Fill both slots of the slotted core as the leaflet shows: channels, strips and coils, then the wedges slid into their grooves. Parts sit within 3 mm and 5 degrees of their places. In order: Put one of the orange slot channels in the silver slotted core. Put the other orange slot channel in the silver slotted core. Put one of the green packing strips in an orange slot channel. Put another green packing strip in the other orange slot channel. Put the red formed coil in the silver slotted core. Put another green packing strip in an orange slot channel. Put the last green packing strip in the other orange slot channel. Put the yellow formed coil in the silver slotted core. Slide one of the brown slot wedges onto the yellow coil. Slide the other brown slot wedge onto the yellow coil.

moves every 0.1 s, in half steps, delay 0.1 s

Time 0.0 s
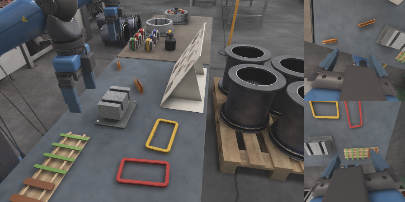C537 R453578362500600500489500401094e376541369 L454582494500600500489500401094e378547486

hold
B501501500
B504503500
B509505500
B514508500
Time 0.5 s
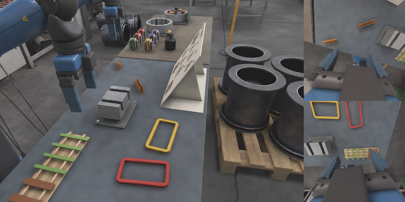C537 R454577363500600500489500401094e378541370 L456581494500600500489500401094e380547487

B518511500
L505504502 B521513500
B524515500
B526517500
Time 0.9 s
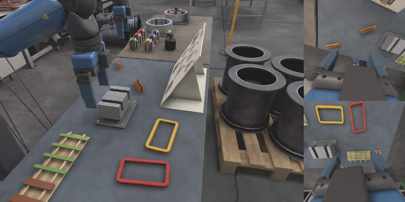C537 R465578367500600500489500401094e388541375 L466582499500600500489500401094e390547491

R498498501 B528518500
B530519500
B531520500
B531520500
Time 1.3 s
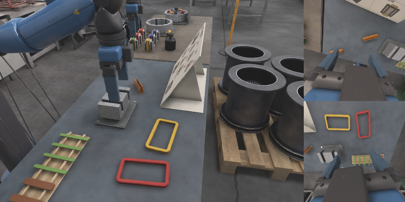C537 R478577375500600500489500401094e402541382 L480582506500600500489500401094e404547498

B531519500
B530519501
B528518501
B526516500
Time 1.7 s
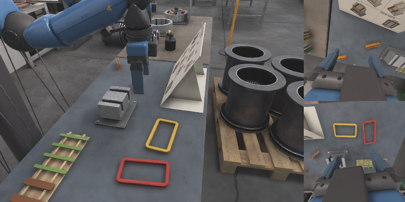C537 R493578382500600500489500401094e416541389 L495582514500600500489500401094e418547506

B524514500
B520513500
B516511500
B513508500
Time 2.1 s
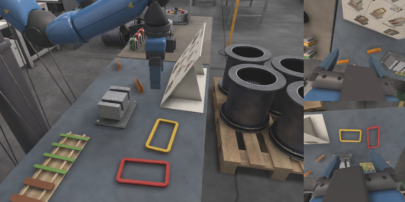C537 R503578387500600500489500401094e426541393 L504582518500600500489500401094e428547510

B509505500
hold
hold
hold
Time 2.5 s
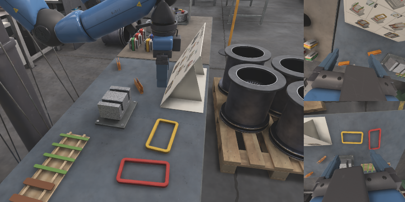C537 R505578388500600500489500401094e428541395 L507582519500600500489500401094e431547511

hold
hold
hold
hold
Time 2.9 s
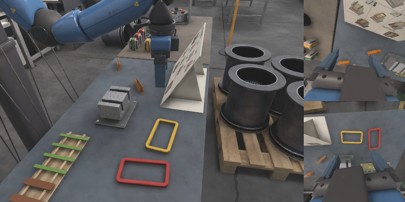C537 R505578387500600500489500401094e428541394 L506582519500600500489500401094e430547511

R500506500e500506500 L500506500e500506500
R497520499e500522500 L497520499e500522500
R497534499e500536500 L497534499e500536500
R500542500e500542500 L500542500e500542500
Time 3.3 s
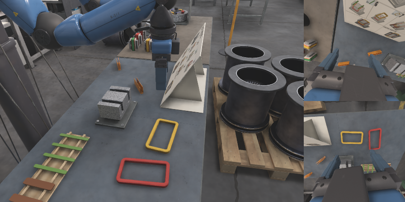C537 R505582388500600500489500401094e428546395 L506586519500600500489500401094e430552511

R502540499e500542500 L502540499e500542500
R500530500e500534500 L500530500e500534500
R500514500e500516500 L500514500e500516500
hold
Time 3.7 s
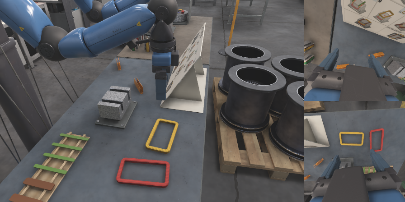C537 R505589387500600500489500401094e428552394 L507593519500600500489500401094e430559511

L498498501
hold
hold
R485512483500502500500 L485516501500508500460
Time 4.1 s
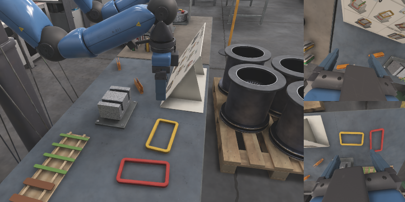C537 R505589387500600500489500401094e428552394 L506593519500600500489500401094e431558511

R467526465500506500500 L466532503500520500460
R452538448500510500500 L442536504500532500460
R442544437500510500500 L422534505500544500460
R436548434500510500500 L411534506500550500460
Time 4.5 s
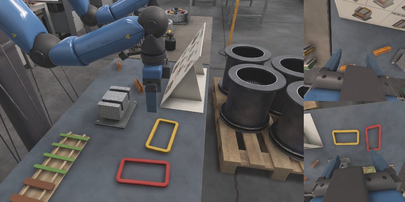C537 R495597377500600500483500401094e419558391 L495601520500600500466500406063e418564511

R439546436500510500500 L411534509500552500473
R453538450500508500500 L411536509500552500500
R469528464500506500500 L411536509500552500500
R484514481498504501500 L413538510500552500500
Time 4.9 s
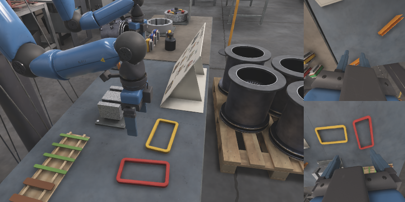C537 R484606365500600501477501403094e410562388 L474608522501600500432500427036e398569509

R495504494 L413540510501552502500
R498500501 L415544509501550502500
L419550507500546500500
L429558506500540500500
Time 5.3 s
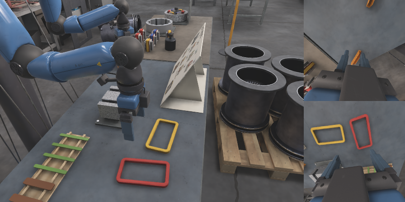C537 R484606365500600500476500403094e409562388 L455618524500600500409500458036e379570505

L442562504500534500500
L463556503500522500500
L483544502502510499500
L494524501
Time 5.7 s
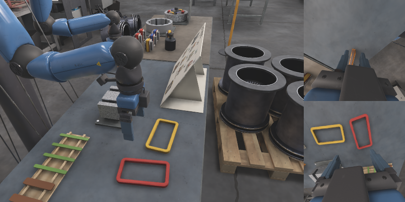C537 R484606365500600500476500403094e409562388 L447631525500600500403500475036e370569502

hold
L500500500500500500500
hold
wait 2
L504520503
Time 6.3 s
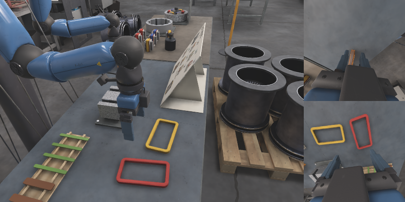C537 R484606365500600500476500403094e409562388 L446632525500600500403500475036e370568502

L504540504
L504544503
L500536500
L500520500
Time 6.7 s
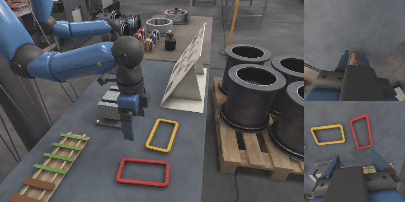C537 R484606365500600500476500403094e409562388 L447641525500600500403500475036e372569502

L500506500
hold
hold
L500500500500500500464
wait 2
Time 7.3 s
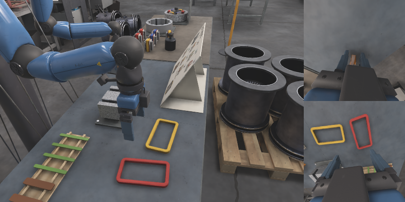C537 R484606365500600500476500403094e409562388 L447641525500600500403500475036e372569502

hold
hold
hold
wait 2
L501474497
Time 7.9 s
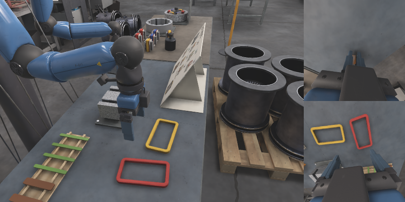C537 R484606365500600500476500403094e409562388 L447641525500600500403500475014e372569502

L504446489500496500500
L509434464500488500500
L517436436500480500500
L523444417498472501500
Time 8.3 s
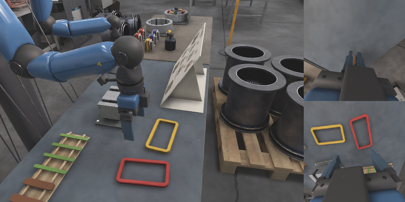C537 R484606365500600500476500403094e409562388 L449630520501600501405501469014e370569504

L528452408498468501500
L530460403498468501500
L531468400498468501500
L532472397498466501500
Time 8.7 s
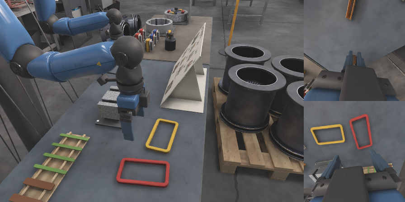C537 R484606365500600500476500403094e409562388 L455620499501600501415501447014e377570508

L531476395498466501500
L531478395498466501500
L531480395498464501500
L532484395497464499500
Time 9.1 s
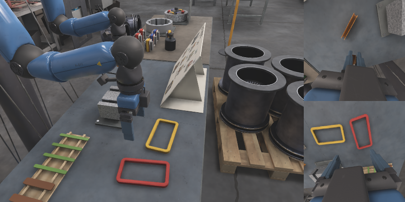C537 R484606365500600500476500403094e409562388 L461615479500600501429501430014e387570506

L531488395497466499500
L531490395498466501500
L532492395500464500500
L531498395500464500500
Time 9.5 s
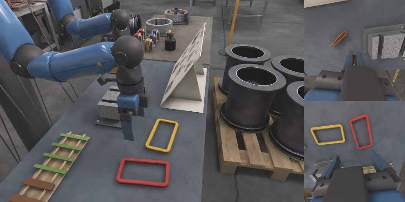C537 R484606365500600500476500403094e409562388 L469612453500600500453500412014e404567494

L529506401498468501500
L523514424497476499500
L514520453499484498500
L508514476499490498500
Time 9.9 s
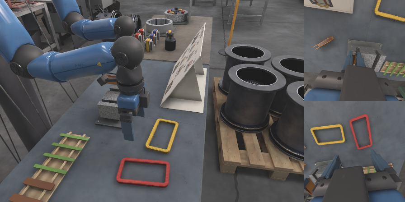C537 R484606364500600500476500403094e409562388 L474614434500600501473501404014e413563484

hold
hold
hold
L500504500
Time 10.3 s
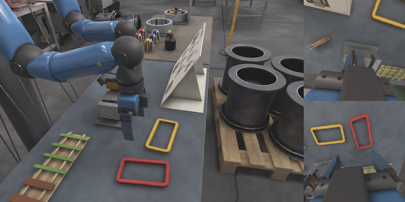C537 R484606365500600500476500403094e409562388 L475615432501600500476500403014e413563484

L500510500
L500516500
L499516503
L499510503
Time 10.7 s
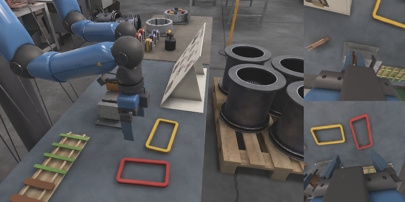C537 R484606365500600500476500403094e409562388 L475618432500600500476500403014e413563484

hold
hold
L498518501
L497538499
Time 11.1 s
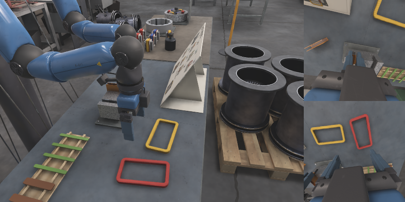C537 R484606365500600500476500403094e409562388 L475619433501600500476500403014e413563484

L497544499
L498540501
L498524501
hold
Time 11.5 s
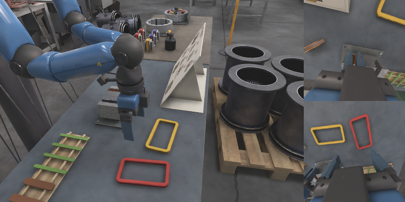C537 R484606365500600500476500403094e409562388 L474629433500600500476501403014e413563484

hold
hold
hold
L500498500500500500511
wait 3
L500500500
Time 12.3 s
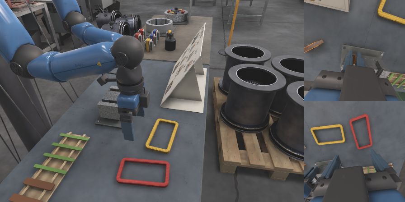C537 R484606365500600500476500403094e409562388 L474629433501600500476500403022e413563484

hold
hold
hold
L502476499500500500511
L504454500
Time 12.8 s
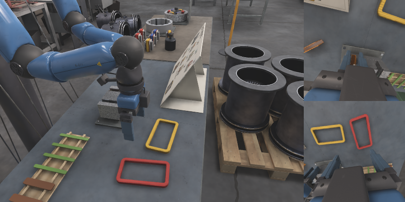C537 R484606365500600500476500403094e409562388 L475627432501600500476500403025e413563484

L504446500
L505448502501504502500
L508464516501516502500
L510482533500530500500
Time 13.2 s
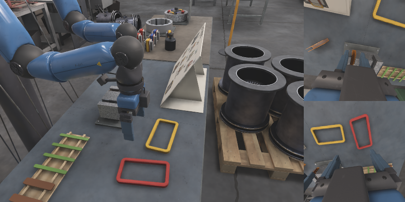C537 R484606365500600500476500403094e409562388 L476616434500600500471500404036e414563484

L512500552500546500500
L516512564500558500500
L517522570500564500500
L519530571500566500500
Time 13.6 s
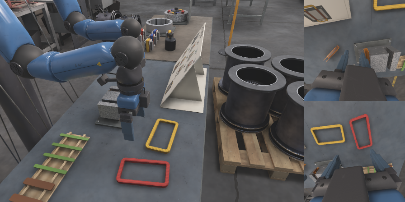C537 R484606365500600500476500403094e409562388 L480618447500600500434500425036e412565490

L519540569500564500500
L516546564500560500500
L510548547502544499500
L507542528502526499500
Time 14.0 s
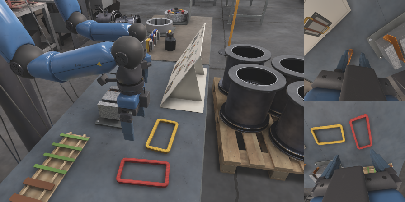C537 R484606365500600500476500403094e409562388 L483628460500600500409499459036e411566495

L504524512502512499500
L502506504
hold
L500498500500500500500
L498502501
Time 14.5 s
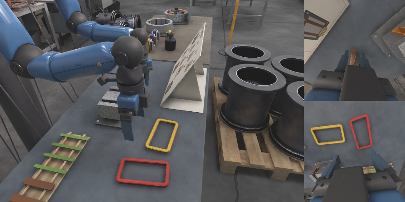C537 R484606365500600500476500403094e409562388 L484631462500600500407500464036e411566495

L498520501
L499540498
L499544498
L500538500
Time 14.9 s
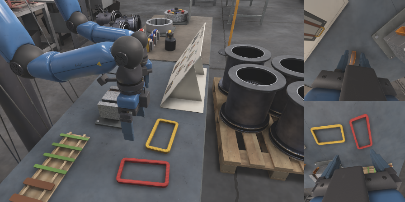C537 R484606365500600500476500403094e409562388 L483637462500600500407500464036e412565495

L498522501
hold
hold
hold
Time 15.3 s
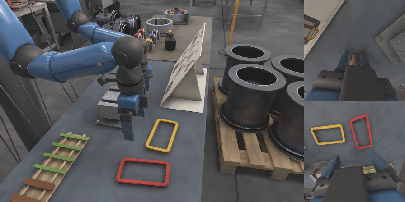C537 R484606365500600500476500403094e409562388 L483642462500600500407500464036e412565494

L500500500500500500464
hold
hold
hold
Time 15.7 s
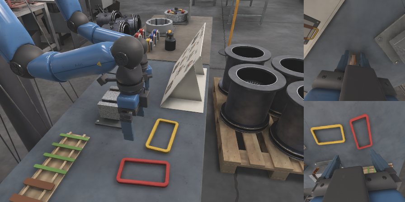C537 R484606365500600500476500403094e409562388 L483642462500600500407500464026e413565494

hold
hold
hold
hold
L499476498
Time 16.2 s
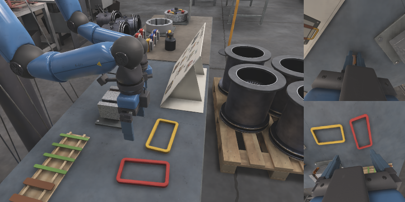C537 R484606365500600500476500403094e409562388 L483642462500600500407500464014e413565494

L497452495500498500500
L493434481500490500500
L489424465500480500500
L486426445500470500500
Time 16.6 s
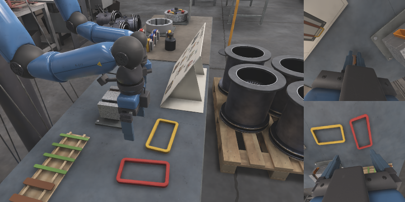C537 R484606365500600500476500403094e409562388 L482630459500600500409500459014e411566494

L483434430501462502500
L480444423501456502500
L478454419498454501500
L477462418498454501500
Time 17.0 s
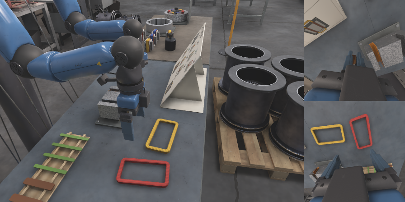C537 R484606365500600500476500403094e409562388 L478616443500600501425501433014e413564487

L477468418501454502500
L477478418500454500500
L478486419498454501500
L481502427498458501500
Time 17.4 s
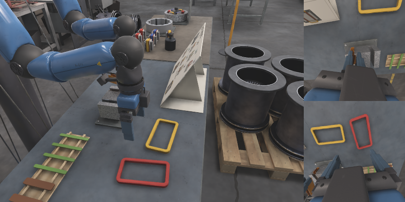C537 R484606365500600500476500403094e409562388 L473610425500600501453500411014e416560478

L482516437500464500500
L488528459500476500500
L495532480497488499500
L497520495
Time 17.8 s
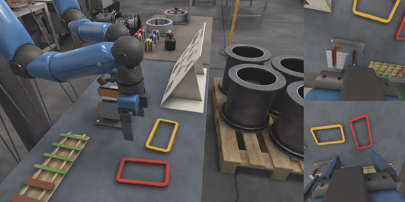C537 R484606364500600500476500403094e409562388 L470615413499600501475501403014e417558472

L498506501
hold
hold
L500508500
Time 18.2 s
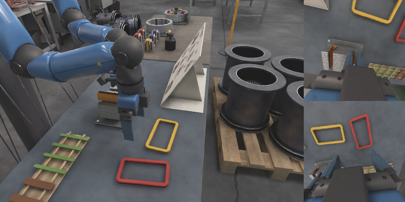C537 R484606365500600500476500403094e409562388 L470616413500600500476500403014e416558473

L501520502
L499532503
L498542501
L497544499500500500500
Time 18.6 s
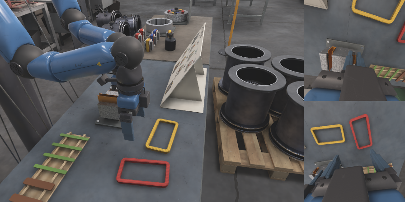C537 R484606365500600500476500403094e409562388 L470621413500600500476500403014e417558473

L497538499
L498522501
hold
hold
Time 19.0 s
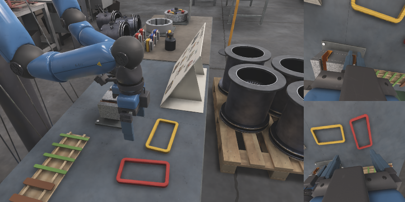C537 R484606365500600500476500403094e409562388 L469629413500600500476500403014e417557472

hold
hold
L500500500500500500511
hold
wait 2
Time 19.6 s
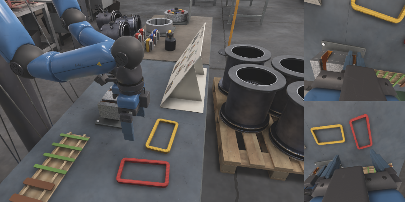C537 R484606365500600500476500403094e409562388 L469629413500600500476500403024e417557472

hold
hold
R478506509500500500460 L504476500
R452516520500500500460 L508450503
R429524528500500500460 L504430518
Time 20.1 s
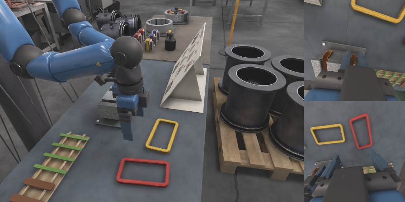C537 R480607366500600500476500403094e404565390 L470625413500600500476500403025e417558473

R413530536500500500460 L498422541
R408534539500500500460 L494432568
R408538539500500500465 L493448589
R411544537 L493464599
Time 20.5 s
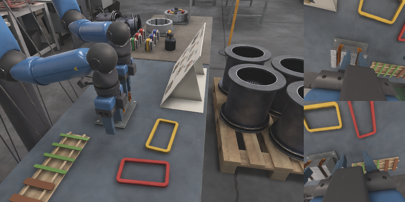C537 R461614374500600500476500403038e383570397 L470610424500600499476499403025e412562482

R415548536 L495476603
R420556533 L494486606
R429562528 L493492606
R452558520 L493498608
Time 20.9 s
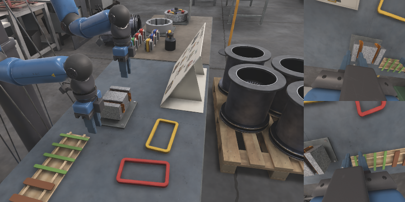C537 R443626382500600500476500403025e364569402 L469605447500600499476499403025e405567494

R476546510 L493502608
R491526504 L494506606
L495508598
L495508580
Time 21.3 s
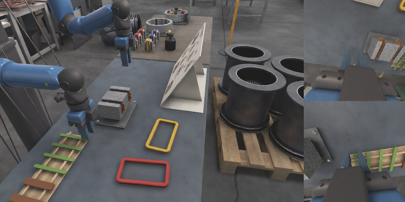C537 R438634384500600500476500403025e361569403 L468605470500600499476499403025e397569502

L495508558
L497506530
hold
hold
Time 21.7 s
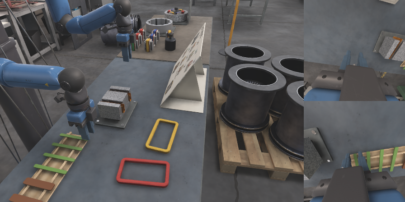C537 R438634384500600500476500403025e361569403 L467606481500600499476499403025e394570504

hold
R500514500
R500528500
R500530500
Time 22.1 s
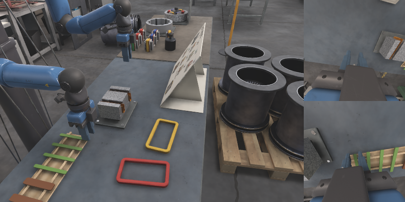C537 R438637384500600500476500403025e361569403 L467606481500600500476500403025e394570504

R500526500
R500514500
hold
hold
